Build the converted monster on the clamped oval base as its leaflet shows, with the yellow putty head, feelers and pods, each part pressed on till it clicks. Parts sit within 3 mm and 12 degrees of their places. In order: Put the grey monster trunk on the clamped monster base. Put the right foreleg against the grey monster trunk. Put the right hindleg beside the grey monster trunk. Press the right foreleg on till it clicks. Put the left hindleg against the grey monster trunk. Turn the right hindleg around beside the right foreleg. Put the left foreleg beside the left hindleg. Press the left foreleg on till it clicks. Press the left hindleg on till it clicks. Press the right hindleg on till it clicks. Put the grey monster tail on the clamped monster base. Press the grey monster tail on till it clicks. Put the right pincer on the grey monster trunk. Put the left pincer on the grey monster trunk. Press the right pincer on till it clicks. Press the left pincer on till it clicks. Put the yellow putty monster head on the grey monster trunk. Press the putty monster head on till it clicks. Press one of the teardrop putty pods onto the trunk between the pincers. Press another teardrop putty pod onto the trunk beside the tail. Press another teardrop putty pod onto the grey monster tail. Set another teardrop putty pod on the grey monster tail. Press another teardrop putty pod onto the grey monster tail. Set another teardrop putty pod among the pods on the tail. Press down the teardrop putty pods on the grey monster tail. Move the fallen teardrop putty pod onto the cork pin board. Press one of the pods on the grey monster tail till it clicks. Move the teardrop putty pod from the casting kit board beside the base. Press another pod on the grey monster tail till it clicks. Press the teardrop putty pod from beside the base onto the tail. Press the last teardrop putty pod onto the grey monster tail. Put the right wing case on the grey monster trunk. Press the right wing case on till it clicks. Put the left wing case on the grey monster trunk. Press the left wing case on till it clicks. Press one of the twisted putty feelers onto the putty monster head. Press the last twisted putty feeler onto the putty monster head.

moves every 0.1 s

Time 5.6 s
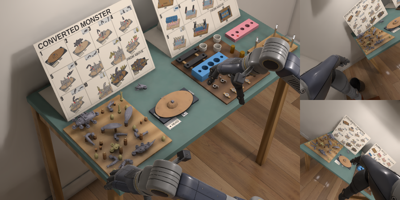C547 R560765507500600500428500570096t515488623i521606624m504606625r487607622l472604602e640762486 L494779426500600500572500430096t515512623i521394624m504394625r487393622l472396602e570774405

R500499498 L500499498
R500496498 L500497498
R500489499e499490500 L500490499e499490500
R500481499e500482500 L500481499e500481500
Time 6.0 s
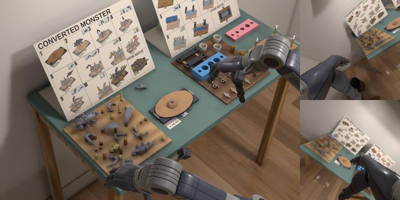C547 R560761507500600499428500570096t515488623i521606624m504606625r487607622l472604602e640760486 L494776426500600499572499430096t515512623i521394624m504394625r487393622l472396602e570773405

R500476498e499477500 L500476498e499477500
R500476497e499478500 L501477498e499478500
R500479498e500480500 L500480498e500480499
R500487499e500487499 L500488498e501486499
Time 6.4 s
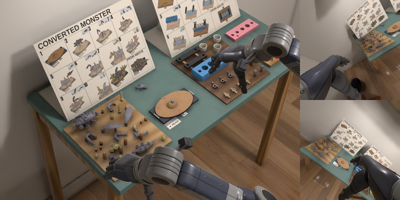C547 R560752507500600500428500570096t515488623i521606624m504606625r487607622l472604602e640750486 L494766426500600500572500430096t515512623i521394624m504394625r487393622l472396602e570763405

R500496499 Le500495500
hold
hold
hold
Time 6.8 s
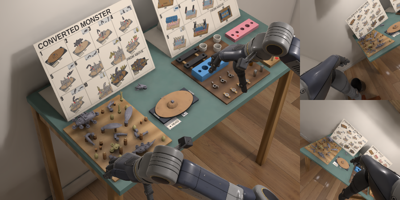C547 R560752507500600499428500570096t515488623i521606624m504606625r487607622l472604602e640749486 L494766426500600499572499430096t515512623i521394624m504394625r487393622l472396602e570762405

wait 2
Li498500500m500512501r500507501l500501500
Li496500500m500543488r500533498l502518507
Li495500500m501558464r502561474l505549500
Lm502544455r502555453l507562474
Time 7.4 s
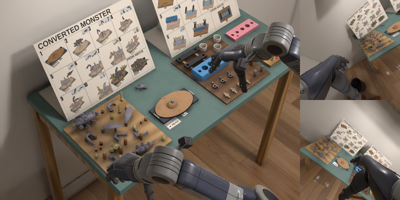C547 R560752507500600499428500570096t515488623i521606624m504606625r487607622l472604602e640749486 L494766426500600499572499430082t515512623i517394624m504437612r486430617l473418609e570762405

Li498500500m502520466r504530452l505543455
Lm501505485r502505472l503515461
Lm500502493r500501489l501500480
Lm500500495r500500495
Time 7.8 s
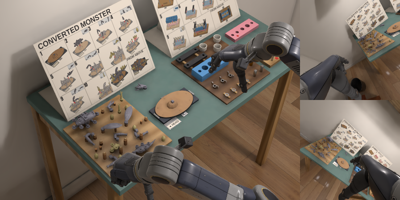C547 R560752507500600499428500570096t515488623i521606624m504606625r487607622l472604602e640749486 L494766426500600499572499430072t515512623i515395624m506457578r490459569l478461563e570762405

Rm500499500 Ll501500497
Ri498500500m500488501r500494501l500499500 Lr500500498
Ri496500500m500457488r500467498l502482507 Ll500500499
Ri495500500m502442464r502438474l505451500
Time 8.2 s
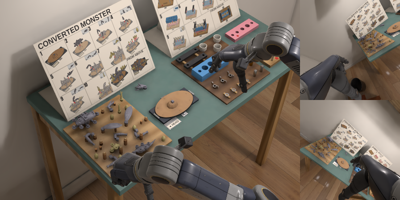C547 R560752507500600499428500570094t515488623i519606624m504589625r487596623l472600604e640749486 L494766426500600499572499430072t515512623i515394624m506456574r490460566l479461560e570762405

Rm502456455r502445453l507438474
Ri498500500m502480466r503470452l505457455
Rm501495485l503484459
Rm500498493l500499480
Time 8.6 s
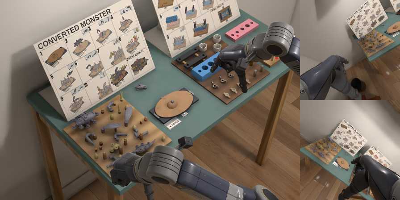C547 R560752507500600499428500570071t515488623i516605624m506544579r490540572l478538567e640749486 L494766426500600499572499430072t515512623i515394624m506456574r490460566l479461560e570762405

Rm500500495
Rr500500498l501500498
Rl501501499 L499499499500500501500
Rr500500498 L498499498500500502500
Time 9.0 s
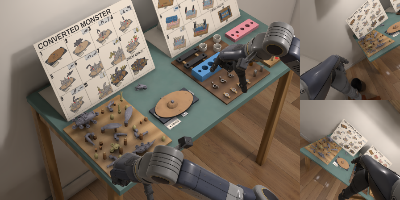C547 R560752507500600499428500570072t515488623i516605624m506544574r490540569l479539560e640749486 L494766426500600499572500430072t515512623i515394624m506456574r490460566l479461560e570762405

Rr500500498 L497500498500500503500
L496500498500500505500e498509494
L495499497500501506500e498513493
L494499497500501508500e497514492
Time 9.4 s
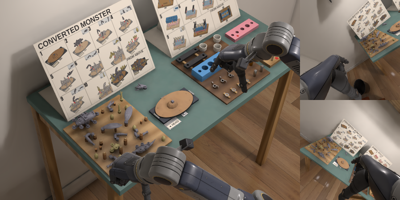C547 R560752507500600499428500570072t515488623i516605624m506544574r490540567l479539560e640749486 L492766425493600499571504430072t515512623i515394624m506456574r490460566l479461560e570765403

L493498497500501509500e498516490
L494498498501502510500e498517488
L494497498501502512500e498519486
L495497499500503513500e497521483
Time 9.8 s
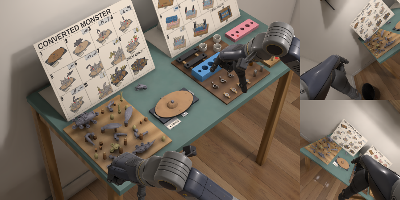C547 R560752507500600499428500570072t515488623i516605624m506544574r490540567l479539560e640749486 L488765425477597500568516428072t515512623i515394624m506456574r490460566l479461560e569773397

L496496500500504514500e496521481
L497495501501505514500e496522479
L500495502501506515500e496523476
L503495503501507515500e496523473
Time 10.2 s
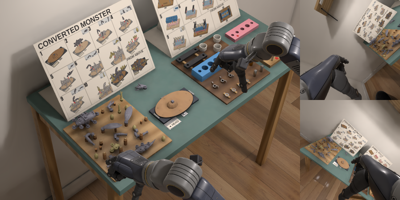C547 R560752507500600499428500570072t515488623i516605624m506544574r490540567l479539560e640749486 L486763426457590502558530424072t515512623i515394624m506456574r490460566l479461560e568782388

L508495505501509516500e496523470
L512493509502512516500e494523467
L518489518504517516500e489520468
L521484527506521512500e483512479
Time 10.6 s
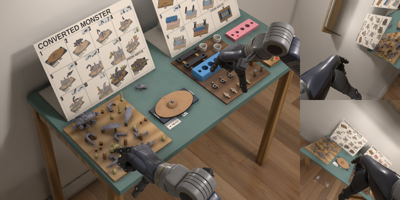C547 R560752507500600499428500570072t515488623i516605624m506544574r490540567l479539560e640749486 L491759432438577515534543416072t515512623i515394624m506456574r490460566l479461560e565792374

L518479532506523507500e478502496
L513474532506523505500e473494509
L510469529506522505500e469491512
L510468525505522507500e465490511
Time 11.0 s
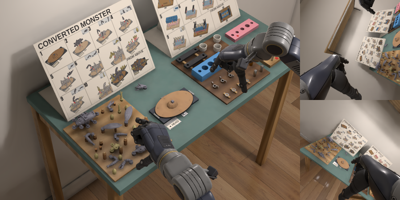C547 R560752507500600499428500570072t515488623i516605624m506544574r490540567l479539560e640749486 L498748447440569542500552415072t515512623i515394624m506456574r490460566l479461560e554791376

L510467520504522509500e462489507
L510469514503522510500e460488503
L509472510502522511500e458487498
L508476506501521512500e457486493
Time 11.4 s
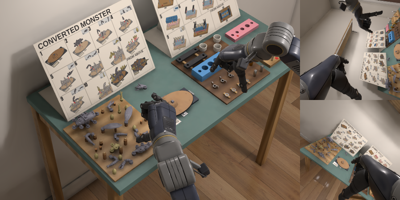C547 R560752507500600499428500570072t515488623i516605624m506544574r490540567l479539560e640749486 L503735456448558563465552422072t515512623i515394624m506456574r490460566l479461560e537786377

L507481501500521512500e456485488
L506487496498521512500e456484483
L505492492496520512500e457483478
L504496488496519513500e459481474
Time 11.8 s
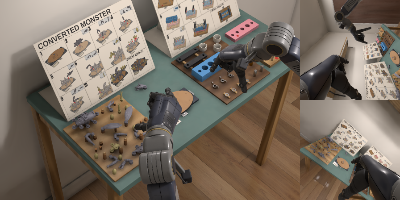C547 R560752507500600499428500570072t515488623i516605624m506544574r490540567l479539560e640749486 L506730457458552574438543434072t515512623i515394624m506456574r490460566l479461560e519779370

L504497485496517515500e460479469
L503496485496512513500e461475465
L502497485496506508500e464471462
L501501485495500503500e468470459
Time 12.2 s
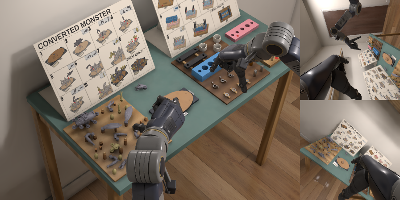C547 R560752507500600499428500570072t515488623i516605624m506544574r490540567l479539560e640749486 L508728451464550579418524447072t515512623i515394624m506456574r490460566l479461560e502769355

L499509484493497499500e474470457
L497517482491495496500e479470455
L495525480490494494500e485470454
L493531478489493493500e490469453
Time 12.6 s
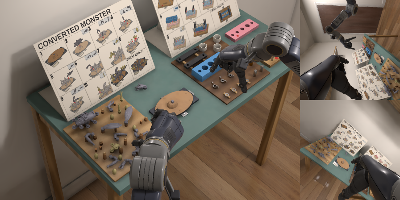C547 R560752507500600499428500570072t515488623i516605624m506544574r490540567l479539560e640749486 L506736443461561569423520439072t515512623i515394624m506456574r490460566l479461560e493756335

L490535475488491492500e495469454
L489538471487490490500e500471456
L488540467487489489500e504471457
L488540464487487488500e507470459
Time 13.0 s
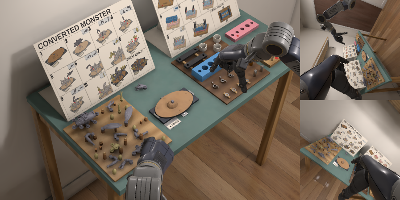C547 R560752507500600499428500570072t515488623i516605624m506544574r490540567l479539560e640749486 L502753430462578550436517425072t515512623i515394624m506456574r490460566l479461560e493743314

R501499499 L488539462488486487500e511473461
L490537461489485487500e513472466
L491536460489485487500e514474470
L493533459490485487500e516478473
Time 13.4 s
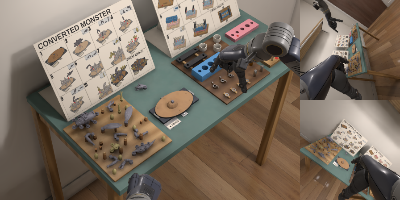C547 R560752507500600499428500570072t515488623i516605624m506544574r490540567l479539560e640749486 L497771412470591528458514410072t515512623i515394624m506456574r490460566l479461560e499731298

L494529460491484488500e516478475
L496527461492484488500e517479477
L499524463493485489500e516480482
L500521466494486490500e515482485
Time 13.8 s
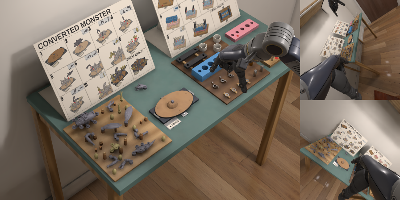C547 R560752507500600500428500570072t515488623i516605624m506544574r490540567l479539560e640749486 L495782397482598513480509402072t515512623i515394624m506456574r490460566l479461560e507722288

L501518469495487491500e514484488
L501514472496488492500e514487488
L502511476496490493500e511489491
L502510480497492494500e508491495
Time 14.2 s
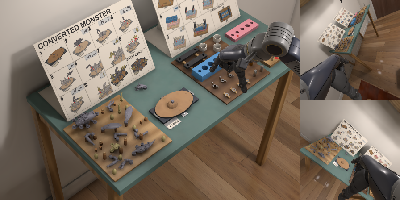C547 R560752507500600499428500570072t515488623i516605624m506544574r490540567l479539560e640749486 L496790382495600503502503400072t515512623i515394624m506456574r490460566l479461560e513716283

L503508484498493496500e507492496
L502505489498495497500e504494497
L502502493499497498500
hold
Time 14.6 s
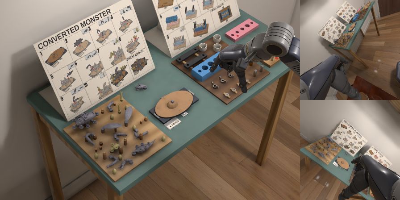C547 R560752507500600500428500570072t515488623i516605624m506544574r490540567l479539560e640749486 L497793377500600500510500400072t515512623i515394624m506456574r490460566l479461560e516714281

L501500499
hold
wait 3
L501499499
L502498499
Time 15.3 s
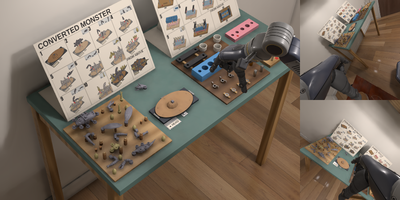C547 R560752507500600500428500570072t515488623i516605624m506544574r490540567l479539560e640749486 L497793377500600500510500400072t515512623i515394624m506456574r490460566l479461560e516714281

hold
hold
R505505496500496500500t500502500i500499500 Lt500498500i500501500
R509512493500491500500t500510501i500491501 Lt500490501i500509501
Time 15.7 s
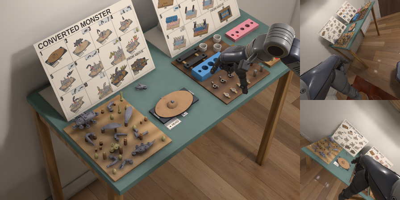C547 R561754506500600499425501566069t515489623i516604624m506544574r490540567l479539560e641750486 L497793377500600500510500400070t515511623i515396624m506456574r490460566l479461560e516714280

R513519489500486500500t500513501i500488501 Lt500487501i500512501
R517525485500482500500t500515501i500484501 Lt500485501i500516501
R521532482500477501500t500513500i500486500 L502500499t500487500i500514500
R524537480500473500500t500513500i500487500e528533475 Lt500487500i500514500
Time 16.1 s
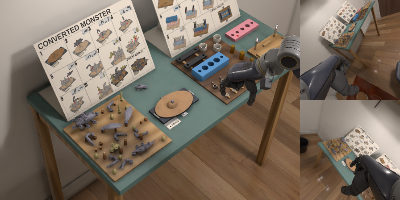C547 R568766499500600500409500541042t515507624i516585625m506544574r490540567l479539560e650762479 L498793377500600500510500400043t515493624i516415625m506456574r490460566l479461560e516714280

R525539478500471500500t500514500i500487500e527531472 L501500499t500486500i500513500
R525539478500471500500t500513500i500487500 L501500499t500493500i500506500
R525539479500472500500t500510500i500488500 L501501499t501478497i501520497m500500498r500500498l500500498
R523536479500473500500t500509500i500489500 Lt500498500i500503500m500501500r499500500l500501500
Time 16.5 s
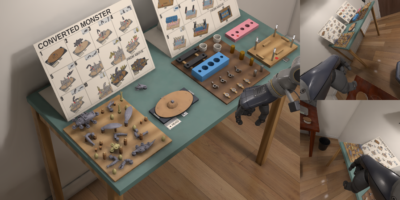C547 R579783490500600500400500500020t515521624i516570625m506543574r490540567l479539560e660775466 L498793377500600500510500400017t516475623i516432624m506456573r490460565l479461559e517714280

R520531482500477500500t500509500i500496500 L501501499m500500501r500500501
R516525486500482500500t500508500i499496500 L502501498t499506501m500500501r500500501l500500501
R512517490500487500500t500504500i500497500 L502501498499500500500
R508511494500491499500t500504499i500495499r500501499 L502500498
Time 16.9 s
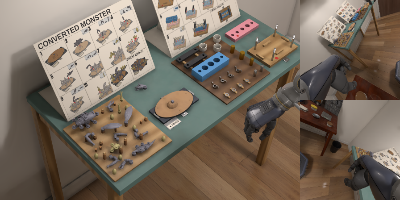C547 R585793485499600500403499475010t515529625i515565625m506543574r490540567l479539560e663781457 L498794376500600499510499400024t515480624i516427625m506457574r490460566l478461560e517714280

R504505497t502518494i503481494m500500498r500500497l500500498 L502500499
R502501499500499500500t501507498i501493498m500500499r500500499l500500499
Rt501515495i502486495m500500497r500500497l500500498
Rt499490503i498510503m500500501r500500501l500500501
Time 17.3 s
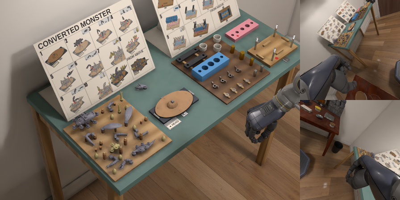C547 R586794484500600500404500473000t516541621i517552622m506544572r490540564l479539558e663781456 L498794376500600499510499400024t515480624i516427625m506457574r490460566l478461560e517714280

hold
Rt499490503
Rm500500501
R502500499
